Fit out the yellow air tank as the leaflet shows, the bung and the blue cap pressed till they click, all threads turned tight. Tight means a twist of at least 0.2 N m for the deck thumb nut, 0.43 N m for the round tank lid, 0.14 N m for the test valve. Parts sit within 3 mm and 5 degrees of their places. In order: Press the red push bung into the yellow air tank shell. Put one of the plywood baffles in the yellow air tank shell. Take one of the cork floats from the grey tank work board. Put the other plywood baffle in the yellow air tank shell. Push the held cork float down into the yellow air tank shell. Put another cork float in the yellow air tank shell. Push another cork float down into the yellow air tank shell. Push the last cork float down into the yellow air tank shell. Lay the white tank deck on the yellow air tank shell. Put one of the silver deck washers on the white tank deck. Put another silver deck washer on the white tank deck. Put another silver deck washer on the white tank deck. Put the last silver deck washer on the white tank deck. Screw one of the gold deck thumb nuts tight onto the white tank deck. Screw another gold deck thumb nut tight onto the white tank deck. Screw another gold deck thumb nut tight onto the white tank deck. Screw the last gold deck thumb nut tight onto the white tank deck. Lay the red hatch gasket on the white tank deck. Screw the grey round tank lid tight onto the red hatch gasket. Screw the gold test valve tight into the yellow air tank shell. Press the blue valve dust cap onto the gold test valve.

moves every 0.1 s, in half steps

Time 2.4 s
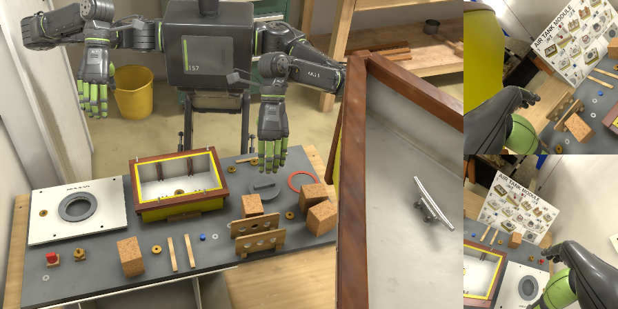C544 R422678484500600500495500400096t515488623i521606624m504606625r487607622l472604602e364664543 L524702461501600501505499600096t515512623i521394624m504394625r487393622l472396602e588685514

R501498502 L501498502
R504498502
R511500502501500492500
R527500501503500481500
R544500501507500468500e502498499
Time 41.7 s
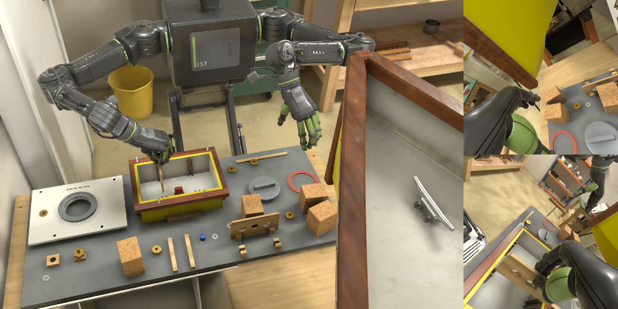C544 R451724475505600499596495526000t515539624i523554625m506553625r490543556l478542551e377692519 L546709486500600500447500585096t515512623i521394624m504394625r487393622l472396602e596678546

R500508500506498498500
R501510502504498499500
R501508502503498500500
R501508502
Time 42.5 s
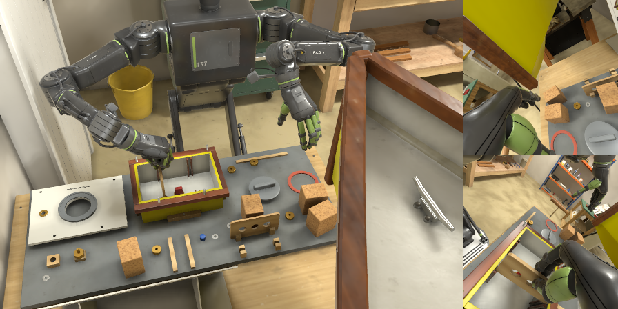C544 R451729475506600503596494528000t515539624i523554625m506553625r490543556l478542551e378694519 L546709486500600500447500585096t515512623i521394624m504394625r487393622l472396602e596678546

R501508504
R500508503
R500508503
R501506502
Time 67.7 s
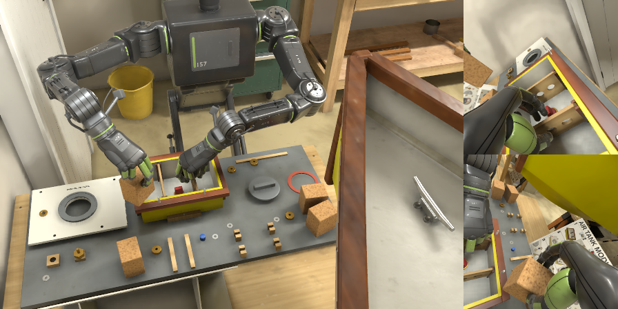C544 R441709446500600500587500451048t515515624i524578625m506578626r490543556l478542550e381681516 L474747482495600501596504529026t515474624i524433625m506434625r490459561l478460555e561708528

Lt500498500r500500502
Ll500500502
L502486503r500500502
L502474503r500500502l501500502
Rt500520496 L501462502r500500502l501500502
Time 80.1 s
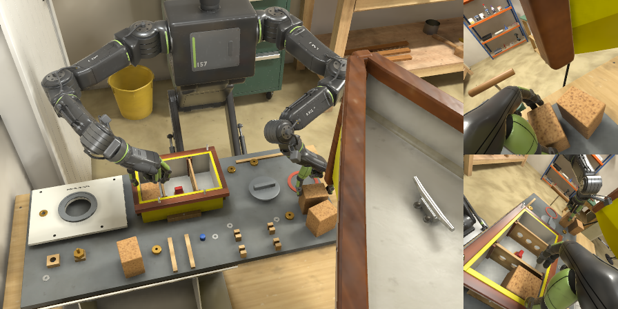C544 R444733464500600500597500525059t515510625i524583625m506583625r490541566l479539559e380692516 L564749469504596474401500485072t515497624i524409626m506410625r490460566l479461559e584693536

Lt500495500i500504500m500505500
Lt500495500i500504500m500505500
Lt500501500i500504500m501500500
Lt500499500i500499500
Lt500491500i499502500m500503500r500500499
Lt501483499i499506500m499508499r500500497l500500497
Lt501480499i499510500m499510499l501500497
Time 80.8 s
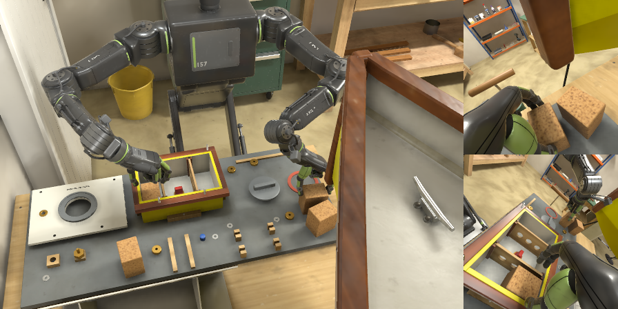C544 R444733464500600500597500525059t515510625i524583625m506583625r490541566l479539559e381692516 L564749469504596474401500485066t515493624i523412625m506412625r490460565l479461558e584693536

Lm500510499r500500497
Lt500480499i500511500m500512499r500500497l501499498
Ll500500498
Lr500500497l500500498
Ll500500498
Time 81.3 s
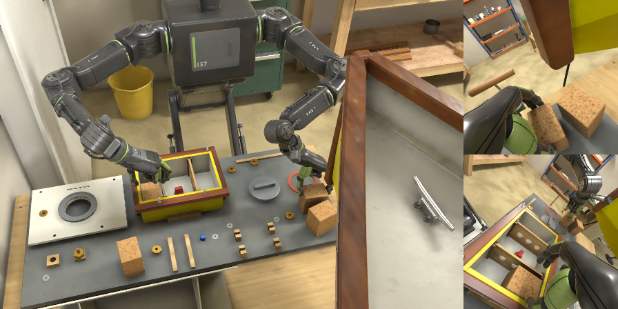C544 R444733464500600500597500525059t515510625i524583625m506583625r490541566l479539559e381692516 L564749469504596474401500485065t515493625i524413626m506413626r490460560l479460554e584693536

L501496502m500510498r500499497l500499498
L498486504
L490472507498502501500
L475458513498512501500t501479498r500499498l500499498e502474499
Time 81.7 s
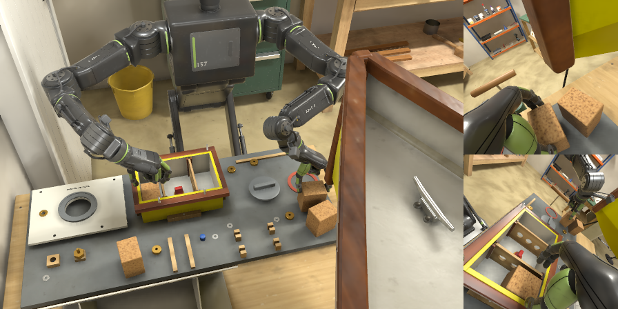C544 R444734464500600500597500525059t515510625i524583625m506583625r490541566l479539559e381692516 L562746470503596473401500487065t515493625i524413626m507413625r490459558l478459552e584692536

L460446516500524500500
L439432521502540499500
L425424525500550500500r500498499e503436505
L416420529500556500500e502430506
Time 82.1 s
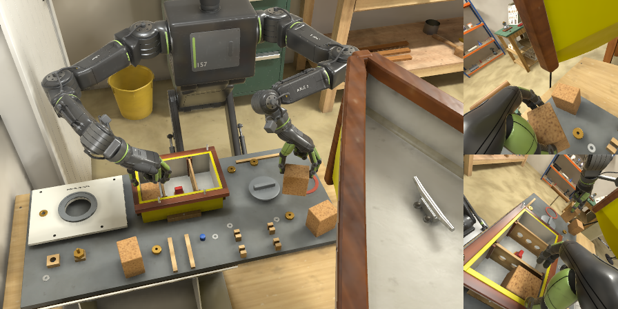C544 R444733464500600500597500525059t515510625i524583625m506583625r490541566l479539559e380692516 L547731474495596473402500518065t515493624i524413626m507413625r490457556l478458551e585682536

L412426532502558499500e494450502
L402440531502560499500e488466496
R501498502 L398458532500558500500e483474493
L390476535500560500500e474482487
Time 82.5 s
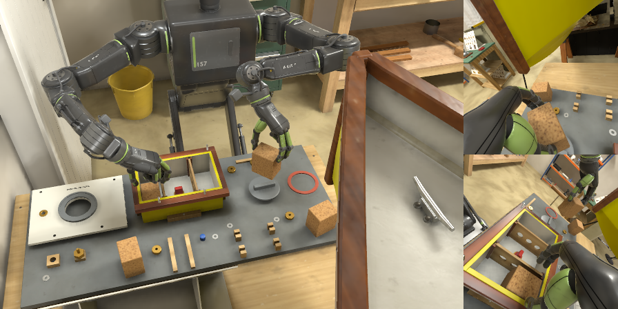C544 R444733464500600500597500525059t515510625i524583625m506583625r490541566l479539559e381692516 L525719481485596478419501559065t515493624i524413626m507413625r490457555l478458551e583673536

L386490536500560500500e469490483
L388496534500558500500
L388498534500558500500
L395498531501554502500
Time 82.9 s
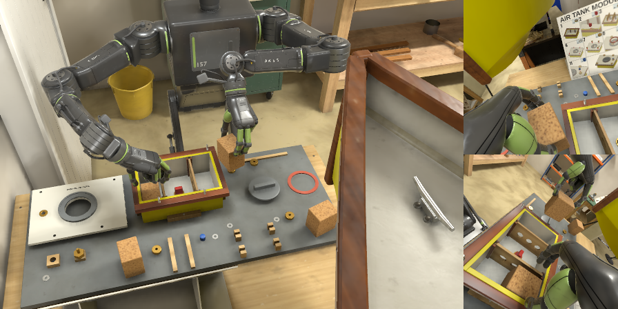C544 R444733464500600500597500525059t515510625i524583625m506583625r490541566l479539559e381692516 L500719488477597487453501588065t515493624i524413626m507413625r490457555l478458551e575672531

L406498529501548502500
L427498524500538500500e468500486
L445498519500526500500e470496489
L461498515500514500500t502480499e474496491
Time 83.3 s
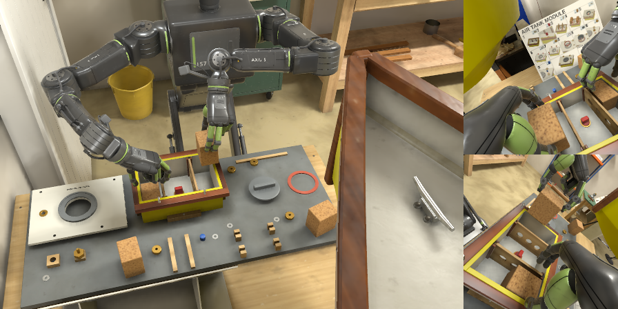C544 R444733464500600500597500525059t515510625i524583625m506583625r490541566l479539559e381692516 L484719492475597493476500597065t515493624i524413626m507413625r490457555l478458551e567672528

L474498511
L486498507500500503500
hold
hold
